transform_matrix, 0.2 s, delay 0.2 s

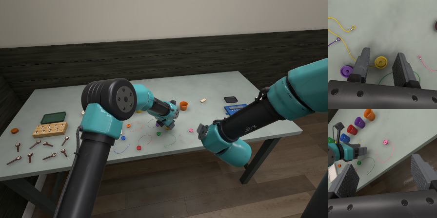R 477 -256 203, 83 -3 -55, -28 -88 -38, 94. L 706 -111 35, 25 -36 -90, -82 -57 0, 43. Camera 54 -9 729, 75 -8 -66, -11 -99 0
right matrix: 0.474 -0.283 0.834 0.477 -0.469 -0.882 -0.033 -0.256 0.745 -0.375 -0.551 0.203; gripper: 0.094
left matrix: 0.519 -0.819 0.247 0.706 -0.736 -0.574 -0.358 -0.111 0.435 0.004 -0.900 0.035; gripper: 0.043

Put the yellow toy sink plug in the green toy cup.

right matrix: 0.474 -0.283 0.834 0.477 -0.469 -0.882 -0.033 -0.257 0.745 -0.376 -0.551 0.203
left matrix: 0.519 -0.818 0.248 0.707 -0.736 -0.575 -0.358 -0.112 0.436 0.003 -0.900 0.021
